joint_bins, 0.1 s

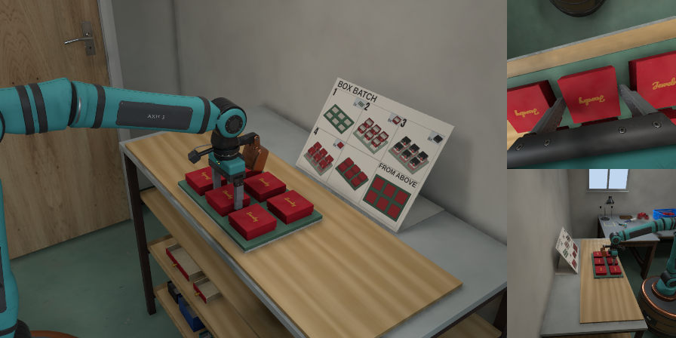R joints -12 3 105 0 72 -2, 660 125 60, 0 0 -100, -24 97 0, 98. Camera 348 -932 780, 30 81 -50, 94 -34 0

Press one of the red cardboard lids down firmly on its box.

128 128 128 128 128 128 239
